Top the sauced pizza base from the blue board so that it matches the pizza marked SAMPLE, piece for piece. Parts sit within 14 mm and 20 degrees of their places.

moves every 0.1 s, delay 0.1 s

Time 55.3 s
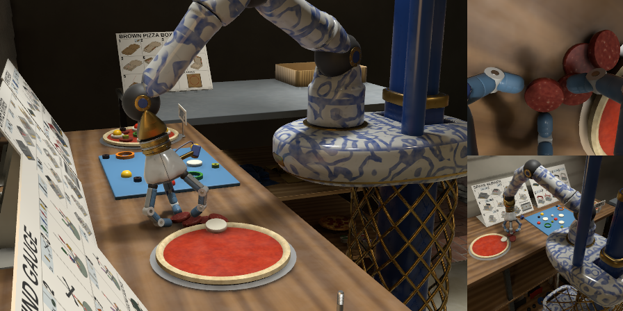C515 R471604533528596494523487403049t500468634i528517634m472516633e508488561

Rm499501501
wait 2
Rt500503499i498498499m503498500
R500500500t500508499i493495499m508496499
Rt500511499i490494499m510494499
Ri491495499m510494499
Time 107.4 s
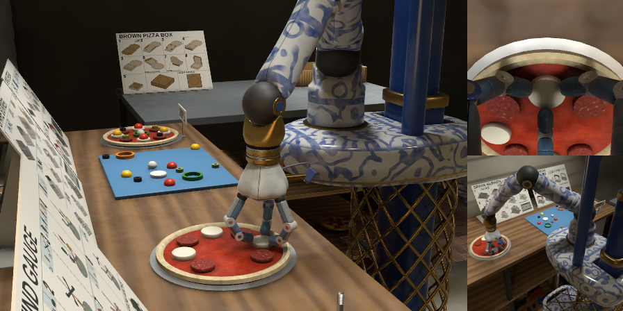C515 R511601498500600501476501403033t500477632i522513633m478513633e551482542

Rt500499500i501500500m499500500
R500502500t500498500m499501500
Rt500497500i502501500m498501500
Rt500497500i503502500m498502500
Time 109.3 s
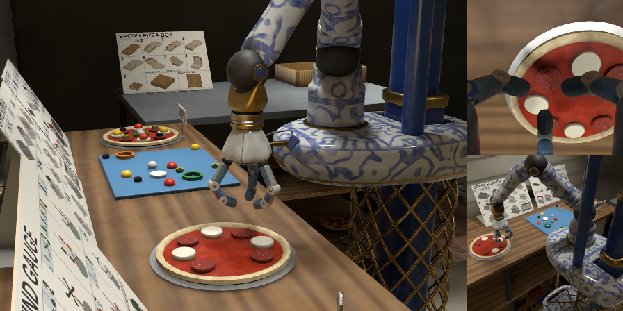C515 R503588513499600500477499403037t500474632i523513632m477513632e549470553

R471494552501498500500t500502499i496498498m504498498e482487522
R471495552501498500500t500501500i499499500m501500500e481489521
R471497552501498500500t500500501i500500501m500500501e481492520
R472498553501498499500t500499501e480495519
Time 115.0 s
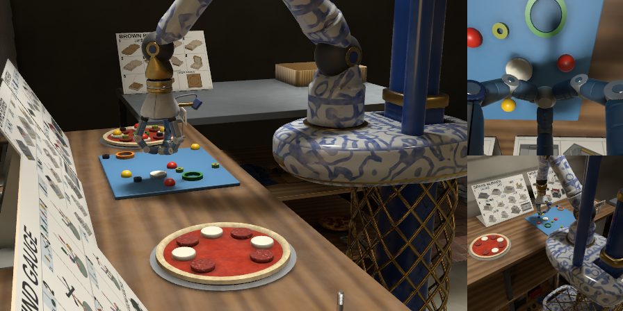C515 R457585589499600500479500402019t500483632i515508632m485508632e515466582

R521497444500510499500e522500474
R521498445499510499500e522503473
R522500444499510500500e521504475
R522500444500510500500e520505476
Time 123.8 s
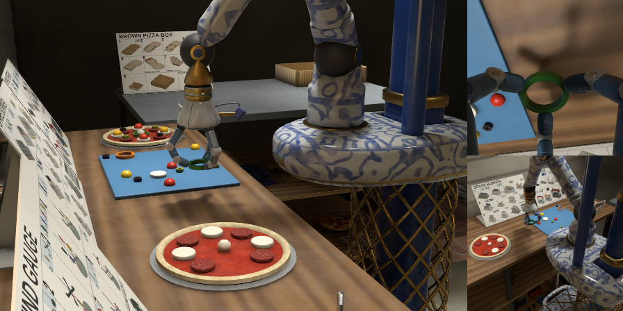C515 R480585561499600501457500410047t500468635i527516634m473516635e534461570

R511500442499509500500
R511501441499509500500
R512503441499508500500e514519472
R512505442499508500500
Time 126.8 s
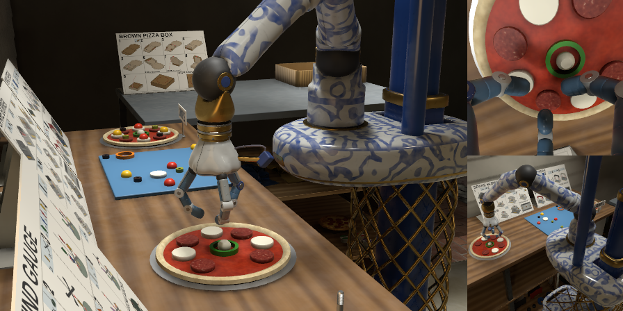C515 R488589502499600500436499423038t500473634i523513633m476514634e543482543

R471491553501490500500t500506499
R471493554501489500500t500501500i496498500m504498499
R471495554501489500500t500503499i494497498m506496498
R471497553501488500500t500503500i499500500m500499500
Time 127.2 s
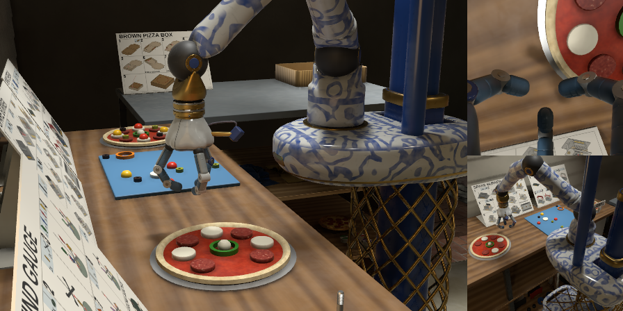C515 R476585526499600500448499414033t500474633i520512632m480512632e535473554

R471498553501487500500t500502500i499499500m501499500e478495521
R471500554501487500500i502501501m498501501e477498520
R471501554501488500500t500501500e476499522
R471501554500489500500e474500523
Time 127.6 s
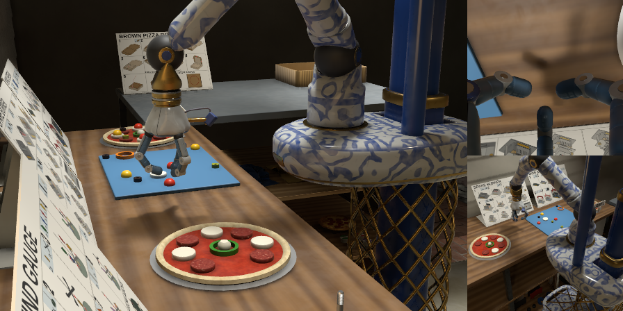C515 R463584550499600500466500406029t500476632i518511632m481511632e525470564

R471502553500489500500e474503523
R471504552501490500500e474506523
R472506552501491500500e474508523
R476507546500493500500e476509520
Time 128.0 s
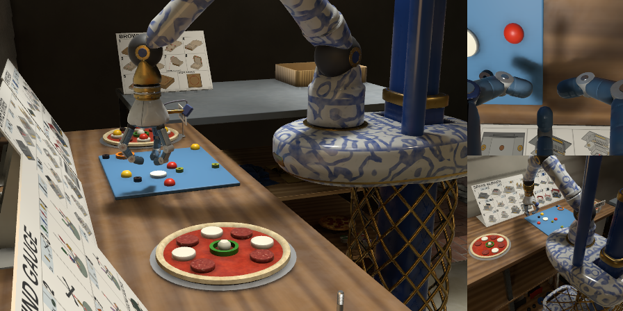C515 R450586573500600500482500402030t500477632i519511632m480511632e513471575

R480508538500496500500
R486509526501498501500
R491509516
R496506508
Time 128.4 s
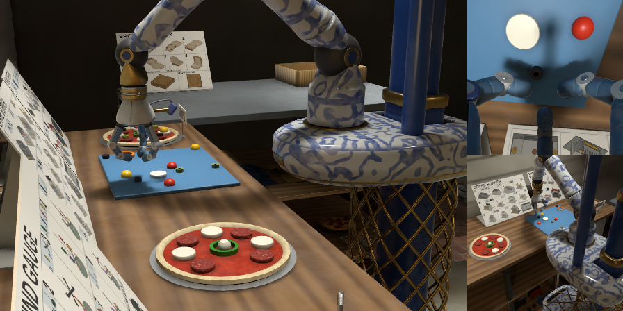C515 R441590591500600500490500400030t500477632i520511632m480511632e503476583

hold
hold
hold
hold
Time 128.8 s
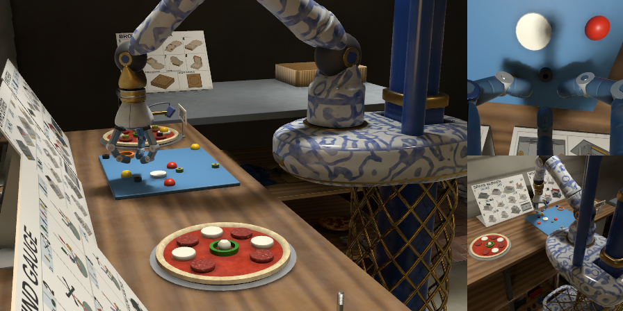C515 R440591592499600501490501401030t500477632i520511632m480511632e503477583

R500510500
R500520500
R500522500
R501519500
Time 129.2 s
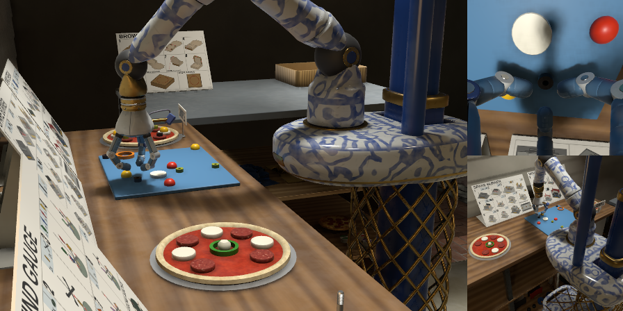C515 R440597592500600501490501401030t500477632i520511632m480511632e501479583

R501514500
R500509499
R500504500
R500501500
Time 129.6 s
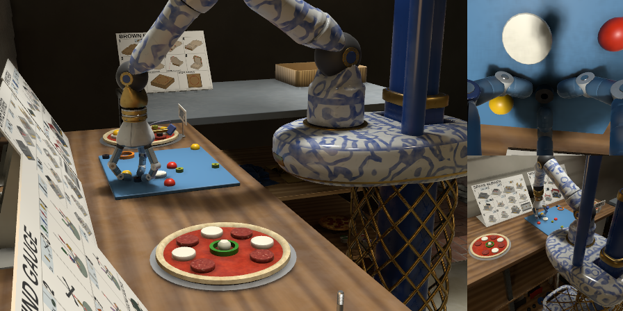C515 R440602592500600501490501401030t500477632i520511632m480511632e498482583

hold
Rt500503500i498499500m502499500
Rt500505500i496498500m504498500
hold
Rt500504500i496498500m504498500
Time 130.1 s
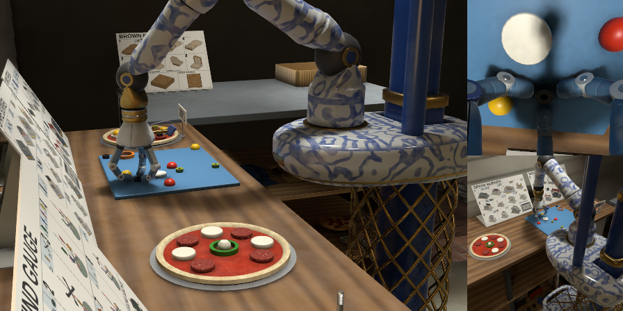C515 R440602592499600501490501401026t500479632i518511632m482510632e498482583

Rt500503500i496498500m504498500
Rt500503500i496498500m504498500
Rt500503500i496498500m504498500
Rt500504500i501500500m500500501
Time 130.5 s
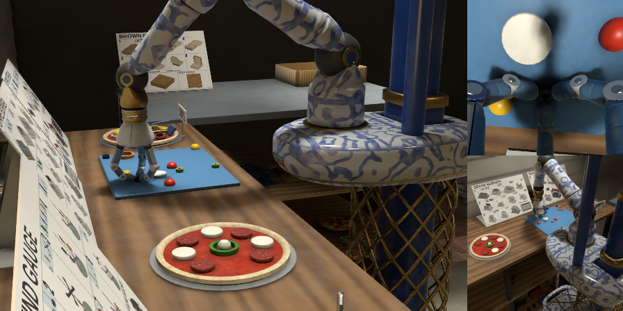C515 R440602592499600501490500401016t500484632i514508632m486508632e498482583

Rt500500499i498499498m502499498
Rt500502498i496497497m504497497
R500500500t500501498i495497497m505497496
R500496500t500503499i495497498
R500491500m505498498
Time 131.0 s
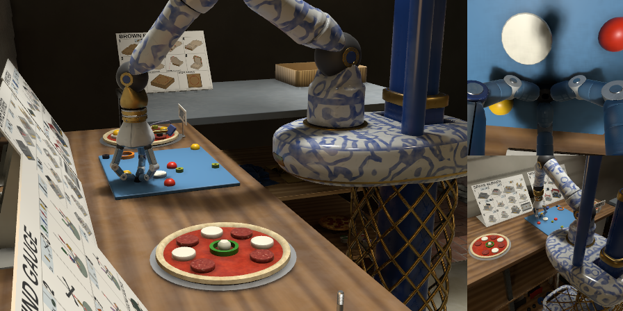C515 R440602592499600501490500401014t500485632i513507632m487507632e498482583

R500482500t500503498i495497497
R500476500t500504497i494497496m506497497
R500484500i493497496m506497496
R500495500
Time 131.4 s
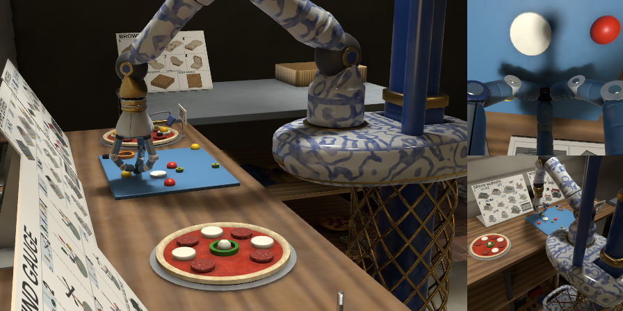C515 R440594592499600500490500401013t500485632i513507632m487507632e501478584

hold
Rt500505497i493496495m507497495
R501499500
R504493495
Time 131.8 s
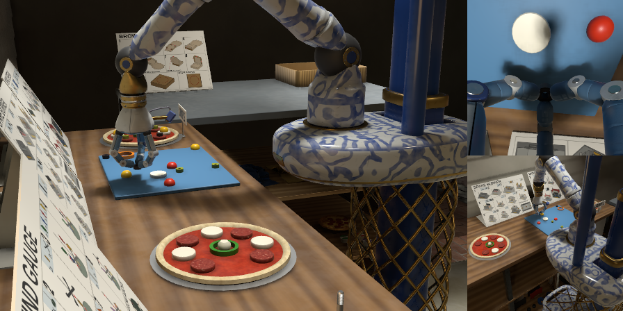C515 R440594592499600501490501401013t500485632i513507632m487507632e502478583

R509487487e512491492
R516486475500498500500e518488487
R523487464500497500500e523487485
R528488456500495499500e526486483
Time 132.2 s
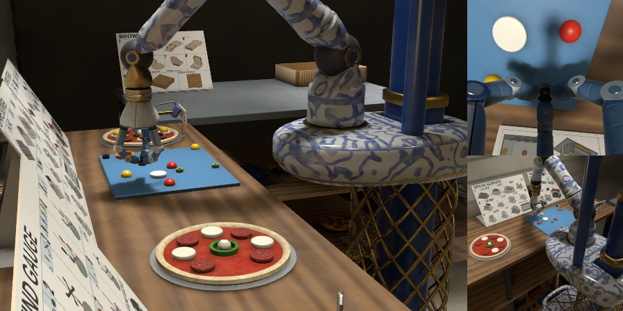C515 R445589584499600500492500400013t500485632i513507632m488507632e507474580

R533490450500494499500e528488481
R534494448500493500500e527490481
R534496448500492500500e526493483
R534496447500492499500e524495483
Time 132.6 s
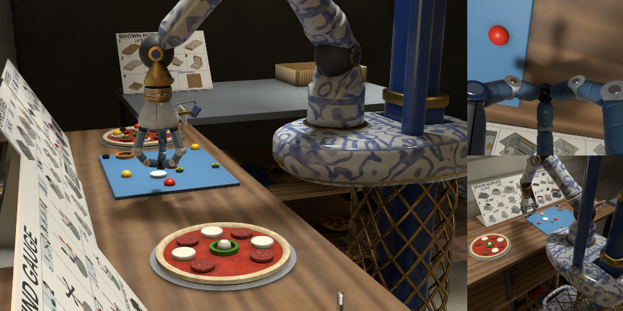C515 R462585559499600501503501400013t500485632i513507632m488507632e522468570

R534498447500492499500e523498483
R534499447499491499500e522500483
R534500447499491499500
R534501447500491500500
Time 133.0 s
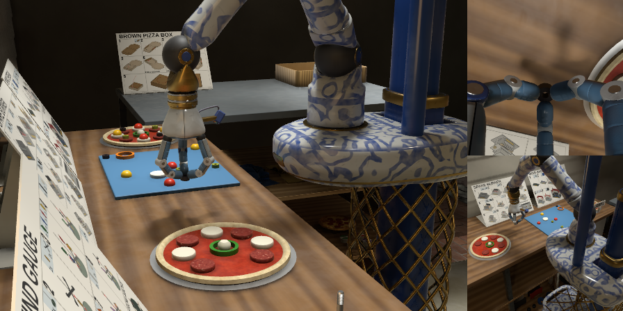C515 R475584538500600500514500401013t500485632i513507632m488507632e529467564

R535502448500491500500
R535502448499492500500
R534503448499492500500
R534505447500492500500e518516477
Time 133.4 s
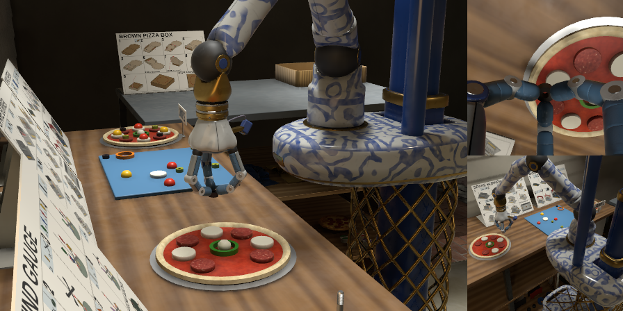C515 R490585514499600500527501404013t500485632i513507632m488507632e538470556

R533507448500494500500e517519476
R531509453499495500500e514519479
R527511459499496500500e511519481
R522514467499497500500e508520483
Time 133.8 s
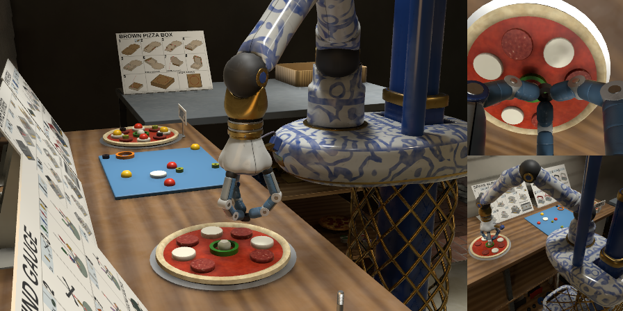C515 R506589490499600501537502407013t500485632i513507632m488507632e546480544

R516517475e505519486
R508519487e501515490
R502519496e498511493
R499515500e497507496
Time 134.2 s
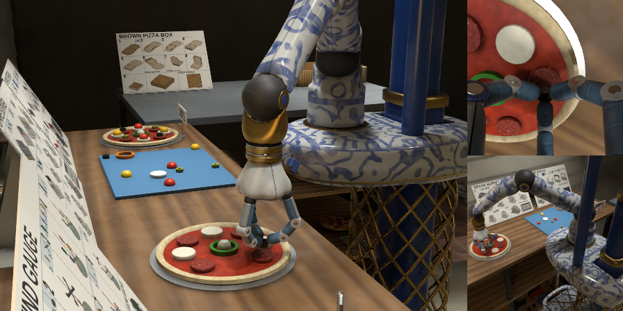C515 R511596483499600501538501407013t500485632i513507632m488507632e548487539

R499510501t500503498i494497496m505498497e498505497
R500505501t500501499i498499499m502499499
Rt500499500i500500501m500501500
Ri501501501m499501500
Rt500498500i502501501m498502500
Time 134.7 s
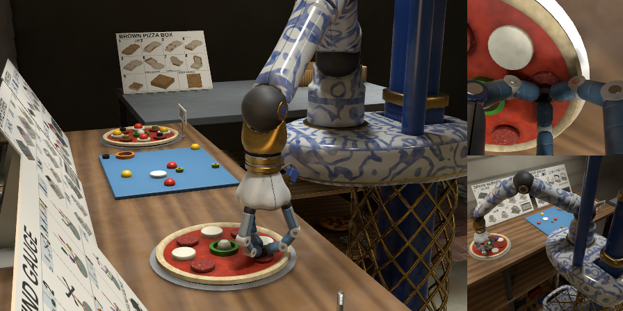C515 R510600483499600500538500407014t500484632i513507632m487507632e547489538

Rt500497500i503502500m497502500
Rt500495500i505503500m496502500
Rt500497500i504502500m497502500
hold
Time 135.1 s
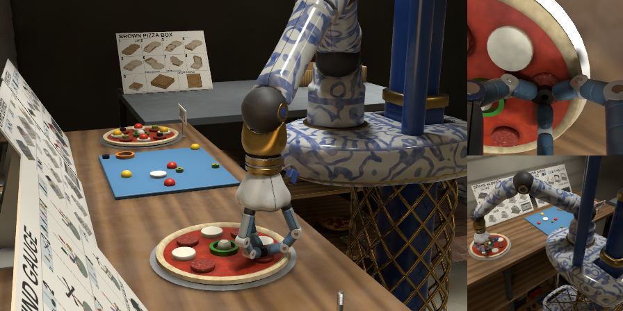C515 R510600483499600500538501407020t500481632i515509632m484509632e547489538

hold
hold
hold
R500489500
R499479502t500497500i502501500m497501500
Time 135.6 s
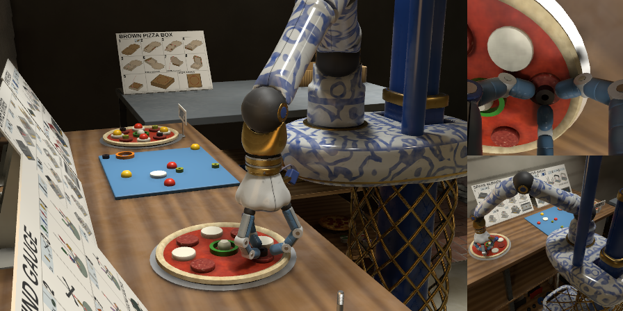C515 R510600484499600500538501407025t500480632i518510632m483510632e547489538

R492475514
R483476527500501499500
R475480540500503499500
R469485549501505500500
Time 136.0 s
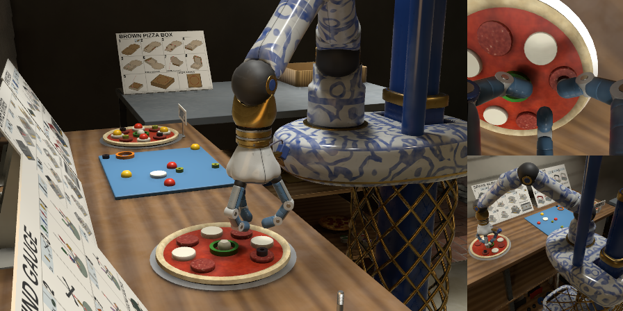C515 R505589492500600500537500407030t500477632i520511632m480511632e546481544

R467489553501505500500e488480522
R467493553501506500500e487484521
R467495553501507500500e484487520
R466496553501507500500e483489520
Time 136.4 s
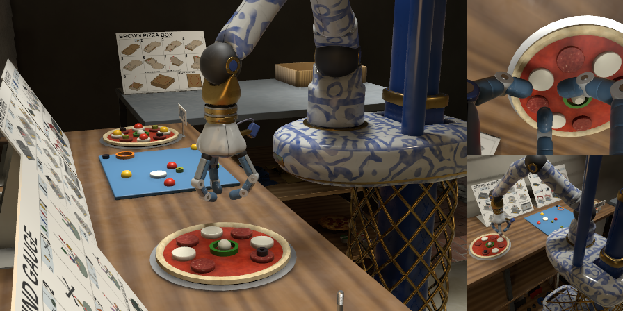C515 R491585515499600500528500404030t500477632i520511632m480511632e540471554

R467498553500507500500e482492519
R467499554500508500500e481494518
R467499553501508500500e481497517
R467499553501508500500e480499517
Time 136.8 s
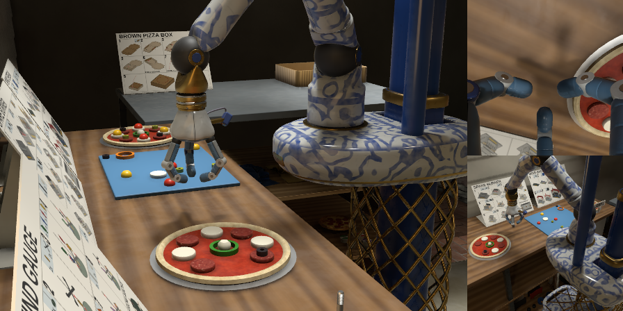C515 R476584539500600499517500401030t500477632i520511632m480511632e532467563

R467500553501509500500
R467500553500509500500
R467499553500508500500
R467499553501509500500
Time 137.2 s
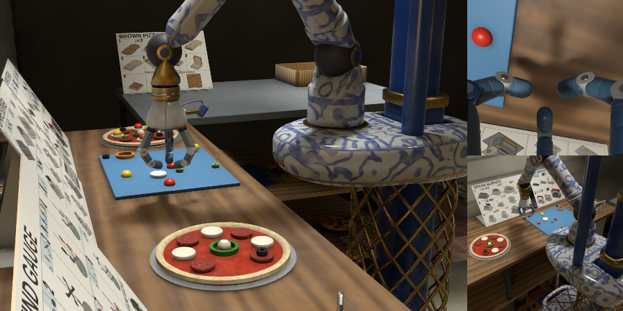C515 R461584563500600499504499400030t500477632i520511632m480511632e522466572

R467500552501509501500e477508515
R466500553500508501500e477510516
R466499553500508501500
R467499553500508500500
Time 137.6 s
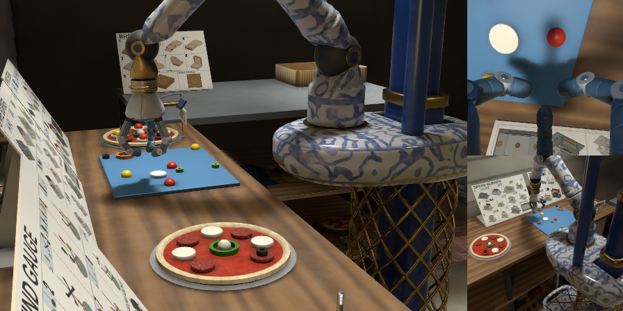C515 R446584587500600500491500400030t500477632i520511632m480511632e511470580

R467500554501508500500
R466501554501508501500
R466502553500507501500e474522524
R467503553500506501500e474525525
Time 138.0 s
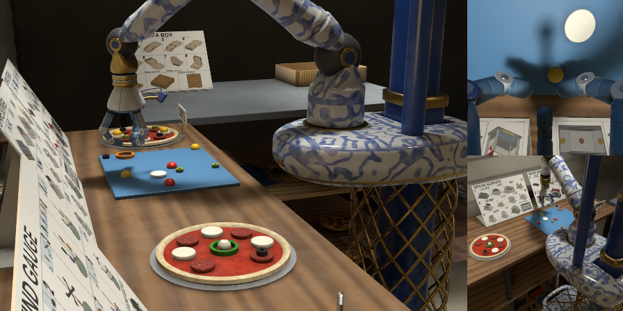C515 R431584611500600500479500402030t500477632i520511632m480511632e499477591

R467505552500506501500e475528529
R467506551500505501500e476533532
R471507545500503501500
R476508537500502501500
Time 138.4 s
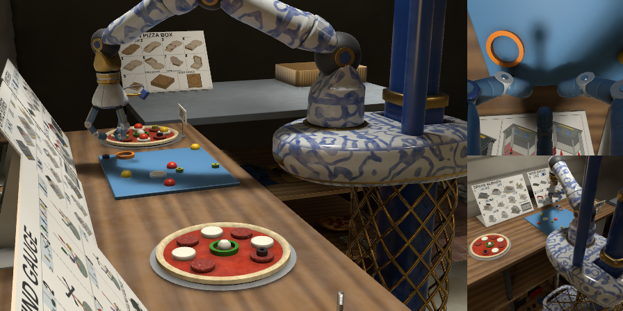C515 R417587634501600500471500404030t500477632i520511632m480511632e488491604

R483509526
R490510515
R495506506
hold
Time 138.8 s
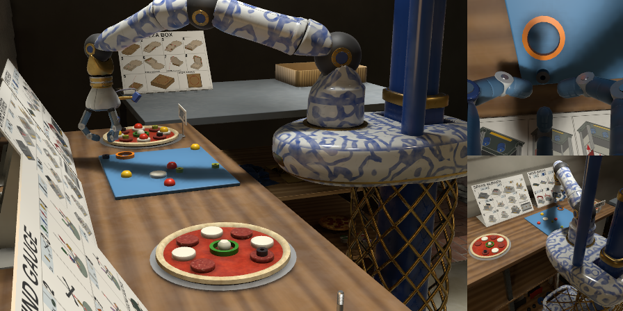C515 R411590644500600500470500405030t500477632i520511632m480511632e482503615

R500500500
hold
R500502500
R499510500
